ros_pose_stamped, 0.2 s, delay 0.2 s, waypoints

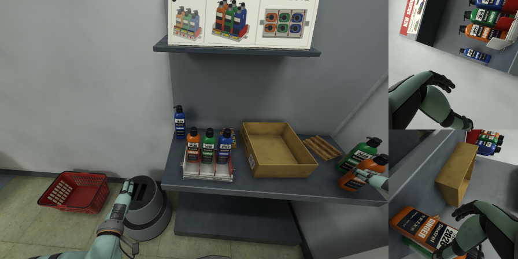R 272 -708 953, 55 -65 -53, 76 65 -1, 71, tips 13 -3 104, 18 81 105, 4 81 105. L 392 159 917, 74 15 -66, -66 36 -66, 65, tips 12 0 104, 18 -78 105, 3 -78 105. Base. Head -11 38. Camera 112 -19 1437, 73 -15 -67, -19 -98 1
right_pose: {position: {x: 0.2717, y: -0.7076, z: 0.9534}, orientation: {x: 0.362, y: 0.796, z: -0.207, w: 0.438}}
right_gripper: {position: 0.0711}
right_thumb: {thumb_x: 0.0125, thumb_y: -0.0029, thumb_z: 0.1045}
right_index: {index_x: 0.0177, index_y: 0.0810, index_z: 0.1053}
right_middle: {middle_x: 0.0039, middle_y: 0.0806, middle_z: 0.1053}
left_pose: {position: {x: 0.3924, y: 0.1589, z: 0.9175}, orientation: {x: -0.539, y: 0.734, z: -0.173, w: 0.375}}
left_gripper: {position: 0.0649}
left_thumb: {thumb_x: 0.0122, thumb_y: -0.0005, thumb_z: 0.1044}
left_index: {index_x: 0.0175, index_y: -0.0781, index_z: 0.1053}
left_middle: {middle_x: 0.0030, middle_y: -0.0777, middle_z: 0.1054}
base: {forward: 0.0000, left: 0.0000, turn_left: 0.000}
head: {pan: -0.196, tilt: 0.660}

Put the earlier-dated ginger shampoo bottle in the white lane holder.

right_pose: {position: {x: 0.2706, y: -0.7057, z: 0.9496}, orientation: {x: 0.361, y: 0.796, z: -0.208, w: 0.438}}
right_gripper: {position: 0.0662}
right_thumb: {thumb_x: 0.0125, thumb_y: 0.0021, thumb_z: 0.1055}
right_index: {index_x: 0.0177, index_y: 0.0770, index_z: 0.1063}
right_middle: {middle_x: 0.0039, middle_y: 0.0786, middle_z: 0.1053}
left_pose: {position: {x: 0.3923, y: 0.1590, z: 0.9175}, orientation: {x: -0.539, y: 0.734, z: -0.173, w: 0.375}}
left_gripper: {position: 0.0642}
left_thumb: {thumb_x: 0.0124, thumb_y: -0.0002, thumb_z: 0.1044}
left_index: {index_x: 0.0175, index_y: -0.0772, index_z: 0.1053}
left_middle: {middle_x: 0.0030, middle_y: -0.0778, middle_z: 0.1054}
base: {forward: 0.0003, left: -0.0002, turn_left: 0.000}
